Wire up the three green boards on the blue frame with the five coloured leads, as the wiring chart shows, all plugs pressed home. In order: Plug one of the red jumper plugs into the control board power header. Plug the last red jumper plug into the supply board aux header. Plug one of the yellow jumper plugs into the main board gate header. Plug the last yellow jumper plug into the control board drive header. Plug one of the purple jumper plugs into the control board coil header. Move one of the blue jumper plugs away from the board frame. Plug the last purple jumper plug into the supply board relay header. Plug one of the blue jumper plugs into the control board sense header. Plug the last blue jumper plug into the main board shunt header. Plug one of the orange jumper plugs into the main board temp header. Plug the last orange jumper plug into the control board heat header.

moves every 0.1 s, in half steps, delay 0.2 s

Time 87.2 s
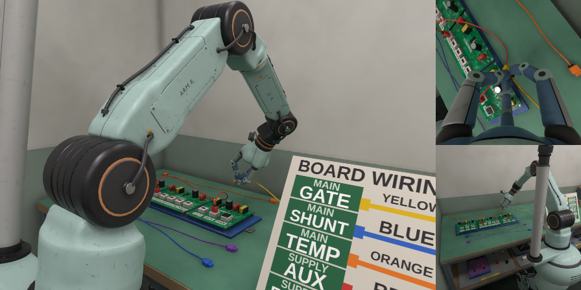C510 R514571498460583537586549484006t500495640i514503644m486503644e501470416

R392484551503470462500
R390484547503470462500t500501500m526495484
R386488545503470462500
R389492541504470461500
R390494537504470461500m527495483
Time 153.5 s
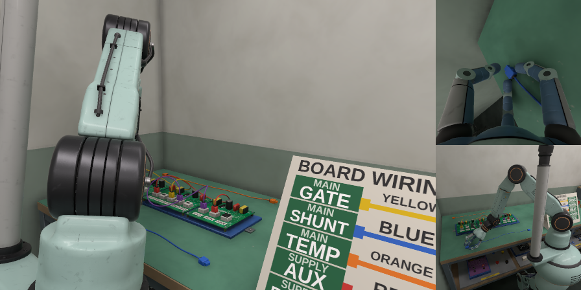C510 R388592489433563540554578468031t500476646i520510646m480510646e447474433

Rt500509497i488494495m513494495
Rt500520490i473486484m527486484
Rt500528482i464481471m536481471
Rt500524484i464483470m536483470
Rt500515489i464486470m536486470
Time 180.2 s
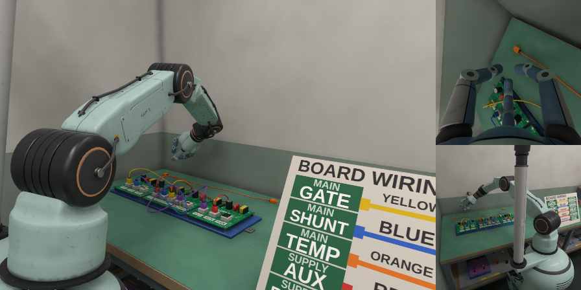C510 R455568568442562553546579459024t500480647i518510647m482510647e467496458

B500515500
B500508500
hold
hold
R497514508t500496500i503502500m497502500 B500500500
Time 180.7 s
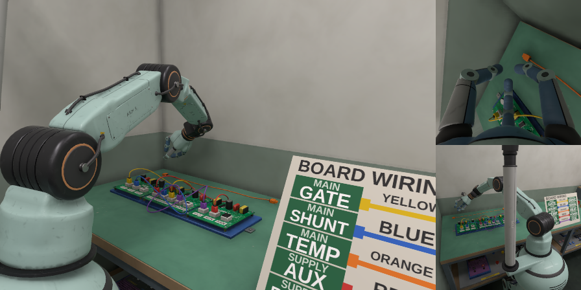C510 R447568574442562553546578459024t500480647i518510647m482510647e459496465

R492536521
R483566540498500499500m497502500
R478588549
R482578541i501500500
R487556528
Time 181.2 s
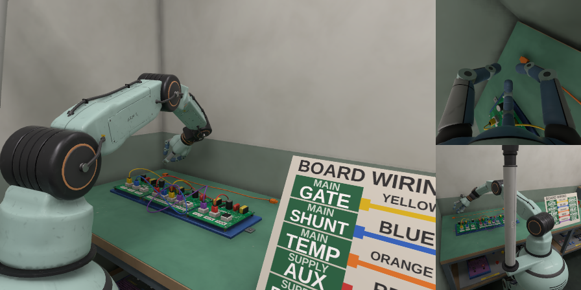C510 R445576578442562552547578458031t500476647i520512647m480512647e458506468

R492534517
R494524511500500500500
R495518506
R498512503
hold
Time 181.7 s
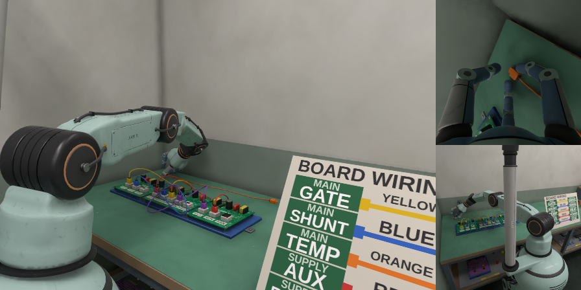C510 R442590586442563551547578458032t500476647i521512647m479512647e455528473

hold
R504500501
R508500499
hold
hold
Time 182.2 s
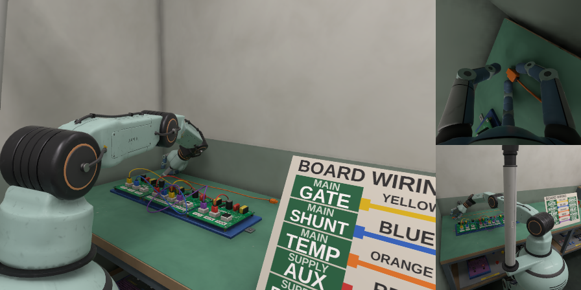C510 R442591586442563552547578458032t500476647i521512646m479512647e455528473

R503500500
hold
Rt500506500i495498500m505498500
Rt500505499i496498499m504498499
Rt500514494i483490491m517490491
Rt500525486i470483479m530483479
Rt500529480i464480469m536480469
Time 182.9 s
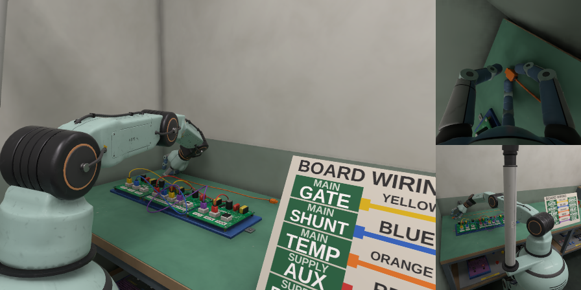C510 R443591586442563552547578458025t500480647i518510646m482511646e456528473

Rt500519487i466485473m534485473
Rt500513492i466487473m535486472
R501492498t500511493m535486471
R501486498i466487472
R501478498m536487470
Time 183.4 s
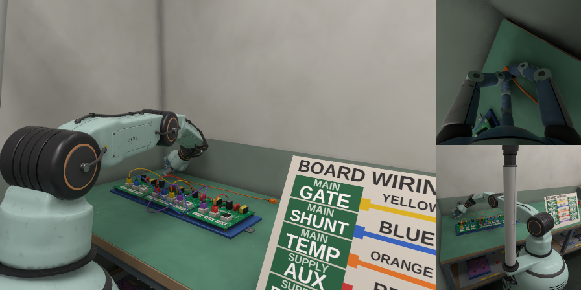C510 R443591586443563552547578458004t500498638i513502643m486502643e456528473

R500472497
R500466500t500513491i467487473m534486472
R500468500
R500478500
hold
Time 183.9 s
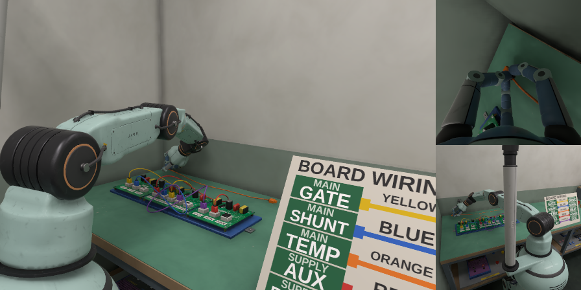C510 R443585586443562553546578458004t500498638i513502643m486502643e456522472

R500498497
hold
hold
R498488493495494494500t500511492i468488475m533488474
R494474488494488485500t500508494i471489479m530489478
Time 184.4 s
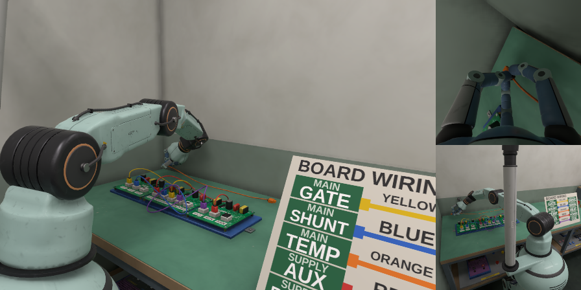C510 R443583586443562553546578459004t500498638i513502643m486502643e456520472

R491466478492482474500t500507496i473490482m528490481
R491464468489478464500t500505497i475491484m526491483
R494460458488474456500t500505497i476492484m525492483
R498460449490468450500t500504497i476492485m524492484
R500466443491466448500t500504498i477493486m524493485
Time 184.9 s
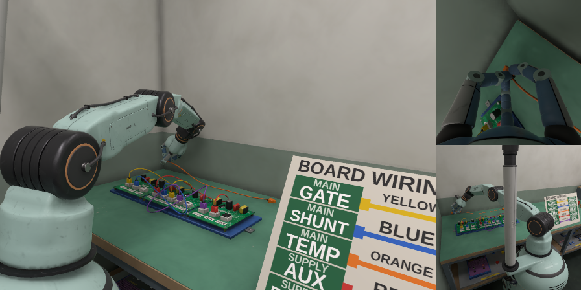C510 R442576581449575543564566461005t500497638i513502643m486502644e453512472

R502472441491464448500m523493486
R502474441494462448500t500504498i478493486
R501478438496462449500
R500482437497462450500i478494487
R498484436499460452500m522493486
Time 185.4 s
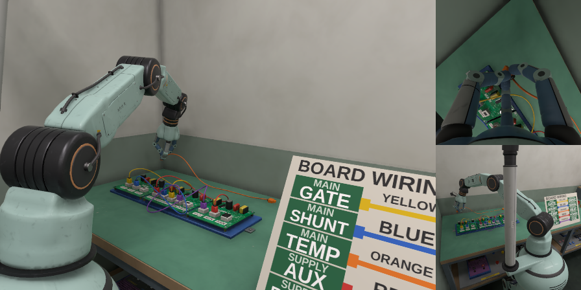C510 R443568566479594527595525484005t500497639i513502643m486502644e444489466

R494488435500458453500
R492490434501456456500t500503498
R490494433501454456500
R488496433502454457500i479494487
R484502435503454460500m522494487
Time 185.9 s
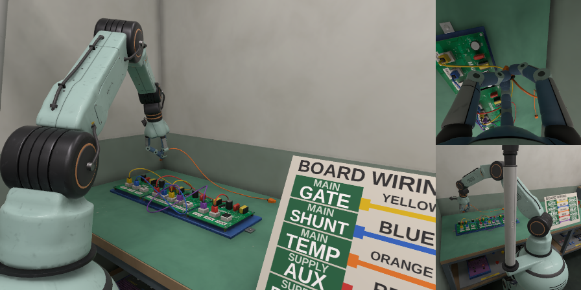C510 R443564549512596527596482521005t500497639i513502643m485502644e436469453

R484506435503452462500
R484514438502452464500
R484524441502454467500
R486540455503472480500
R490554467500488493500
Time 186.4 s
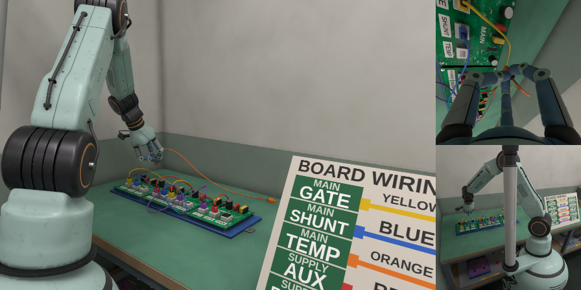C510 R440565531532586541565449557005t500496639i514502643m485502644e431456440

R493552482
R494544491498500499500
R493530490
R488520483i479493487m522493487
R484510481
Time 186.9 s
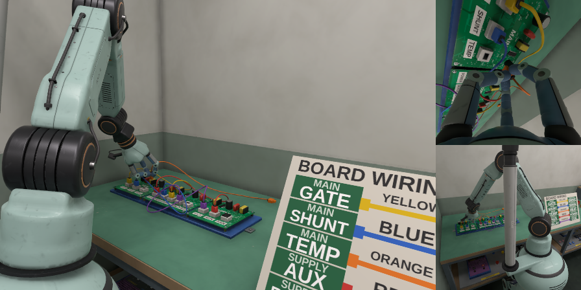C510 R437577524534582546551443564005t500496639i514502643m485502644e430458443

R483502480t500505498i477493487m524493486
R484498481
R489496484
R494496491t500506497i476492485m525492485
R497496498
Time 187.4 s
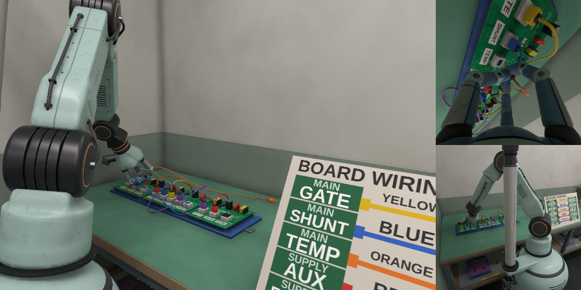C510 R433580518534582546551443564005t500496639i514502644m486502644e427458442

hold
hold
Rt500507497
hold
hold
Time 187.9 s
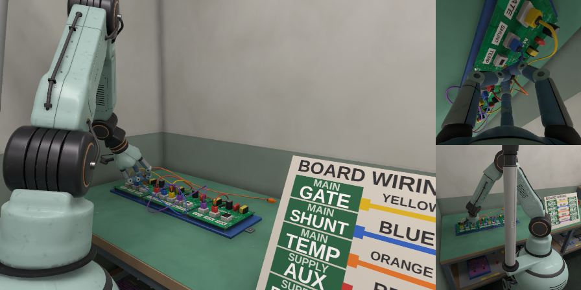C510 R432579518534582545551443564005t500497639i513502644m486502644e427457441

R498506499504500498500i475491485m526491484
R494512498507502498500
R493514500506502499500t500507496
R497512500
R500508500
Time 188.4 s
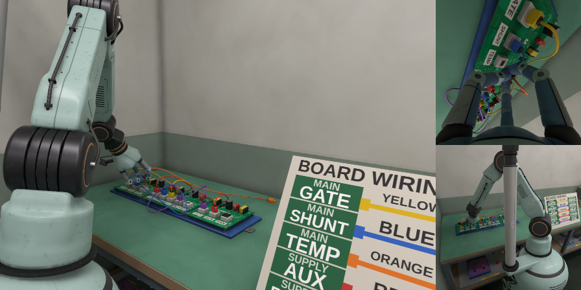C510 R432580518535581547551441562005t500497640i513502645m486502645e427458442

R500506500
R500506500
R500508500
R502510501
R502512501
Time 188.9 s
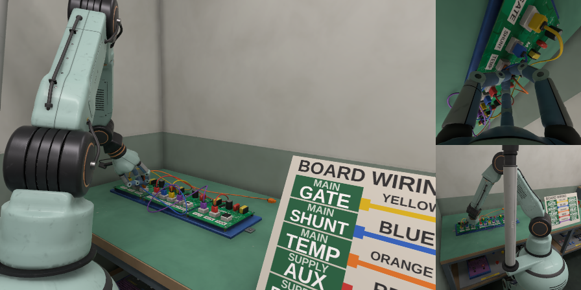C510 R431582518536580548551440561005t500497640i513502645m486502645e426459444

R502514501
R502516504
R502518504
R503518502
hold
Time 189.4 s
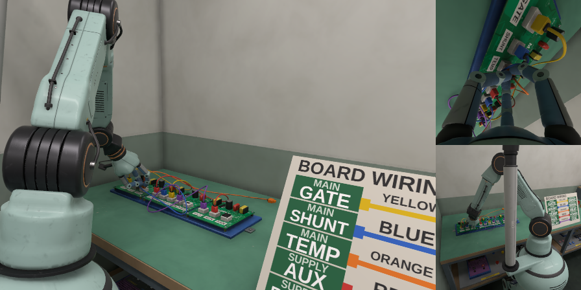C510 R431584517536580548552440561004t500498639i513503645m486503645e426460445

hold
hold
R504514505
R504516505
R504518505
R504520505
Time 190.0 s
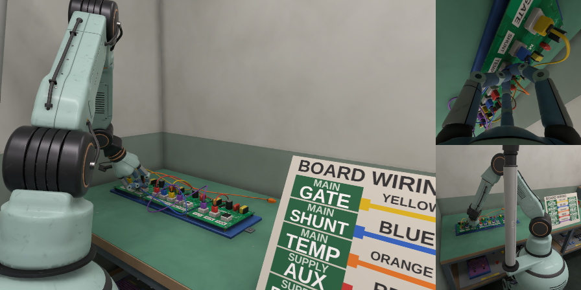C510 R431585517536580549552440561004t500498639i513503645m486503645e426461446

hold
R504520505
hold
hold
R504510505t500503499i477490486m524490486
R505504504t500493503i489497494m512497494
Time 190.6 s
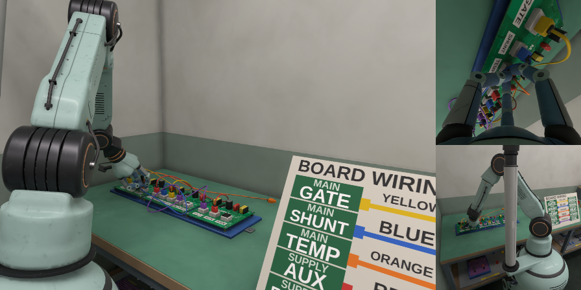C510 R431585517536580549551440561004t500499639i513504645m486504645e426461446

R503500502t500481506i503505500m498505500
R502500501t500478507i508508502m493508502
R502496501t500480506i509509503m492509502
R502490501t500483504i509511503m494509501
R500486500t500486503i507508501m498504500
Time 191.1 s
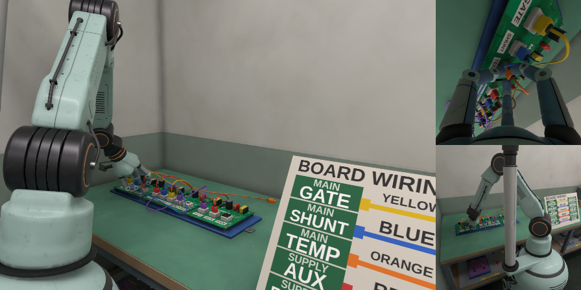C510 R431584518536580548551440561019t500484644i516505645m482508646e426460445

R498478499t500489503i501502500m500501500
R500466497t500492502i498499500m501499500
R501452498
R506438502t500498501
R514428505498498499500t500501500
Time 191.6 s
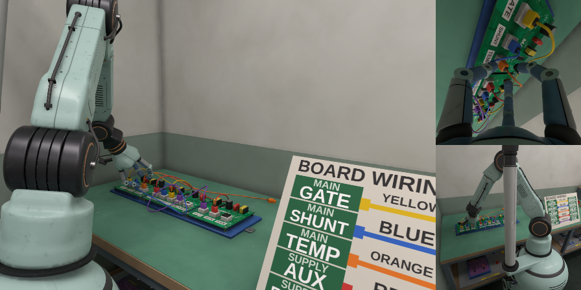C510 R432577518536580548551440562038t500469648i522513647m478513647e427457441

R527432508489490492500t500503500i500499500
R543444510479482482500t500506499
R557462510472478477500t500506499
R572474511468476476500
R583486512462474474500
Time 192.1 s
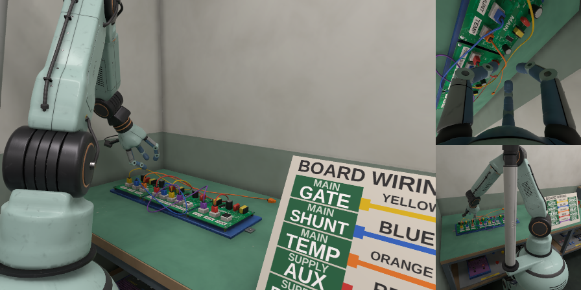C510 R439561519539582543540443572035t500472648i521512647m479512647e430450431

R589498514458474473500t500501499
R592504514454474475500
R593506512452474477500
R593506510451474478500
R592506507449474482500
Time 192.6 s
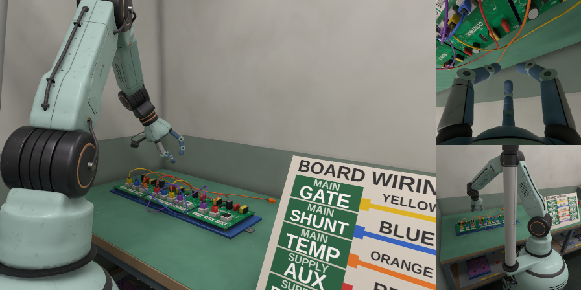C510 R463559522549584522509470595033t500476646i521512647m479512647e435454437

R591506506446474485500
R590506503447476488500
R590508500447476490500
R591508498446476492500
R591506498445476496500
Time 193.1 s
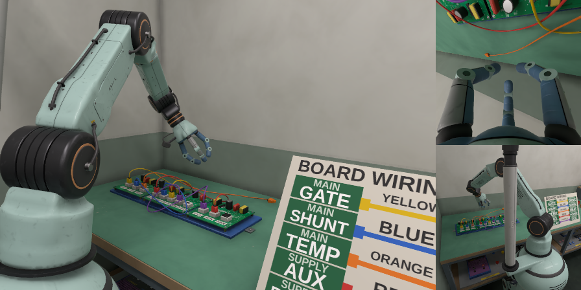C510 R488560522559581494484519597033t500476646i521512647m479512647e443466450

R590508497446478499500
R592514494446476502500
R589520494446476505500
R585532494447476508500
R576548492450476510500
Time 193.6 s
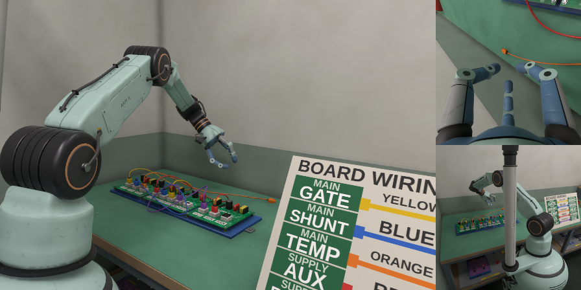C510 R514563521563571468465563569033t500476646i521512647m479512647e452485461

R553556492463480510500
R530556493475486506500
R514544495488494503500
R503532500
R499520502
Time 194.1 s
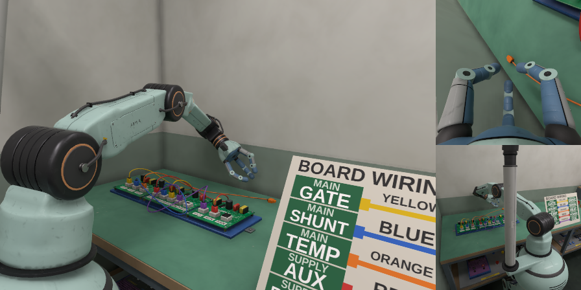C510 R529576518564562455450578536033t500476646i521512647m479512647e461509468

R500514500
R500508500
R500506500
hold
hold
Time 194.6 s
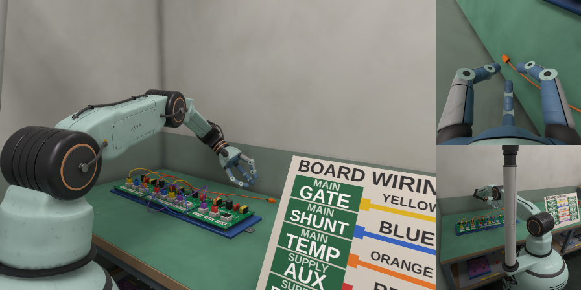C510 R529580518564562454450578536033t500476646i521512647m479512647e461514469

hold
R512506494
R530514487
R554530478
R569540472
R559540474
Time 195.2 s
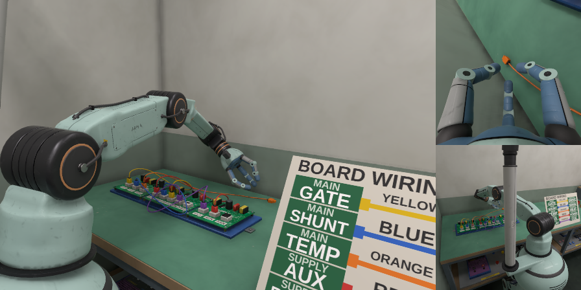C510 R532582517564562454450578536033t500476646i521512647m479512647e463514469

R538528483500500500500
R521522488
R513516492
R507514498
R503510500
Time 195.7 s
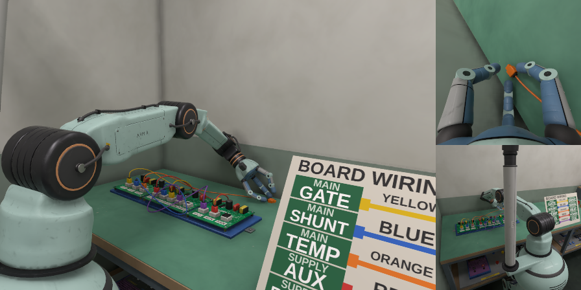C510 R545591511563562454450578536033t500476646i521512647m479512647e470521467

hold
Ri499502500
Ri499503500m499503501
hold
Rt500505500i494500500m504500501
Rt500511500i489496500m509496501
Rt500509500i492498500m507498500
Rt500508497i488495495m512495495
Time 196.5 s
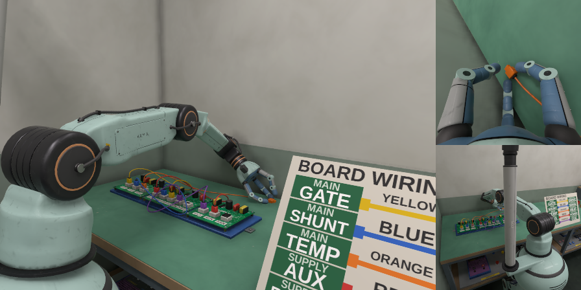C510 R545592511564562454450578536030t500477646i521510646m480510646e470523467

Rt500517490i476488484m524488484
Rt500525482i465482470m535482470
Rt500522484i464483468m537483468
Rt500516489i464485468m537485468
R500498500t500514490
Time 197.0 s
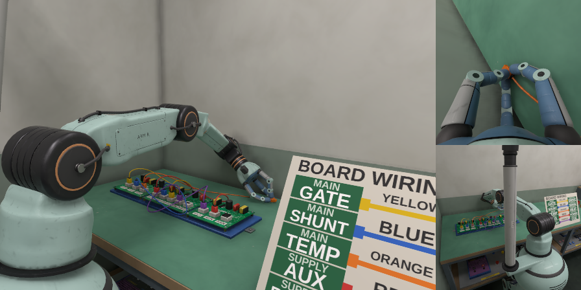C510 R546593511564562454450578536006t500495640i514503644m486502644e470523467

R500492500t500513491i463485468
R500486500
R500480500m537486468
R500476500
R500470500
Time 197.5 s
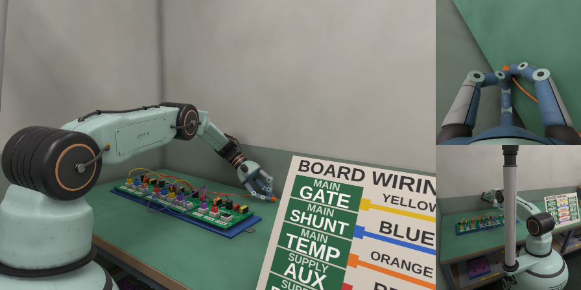C510 R546591511564562454450578536005t500497639i513502644m486502644e470522466

R500468500
R500480500i463486467m538486467
hold
hold
Rt500512492i462487467m538487467
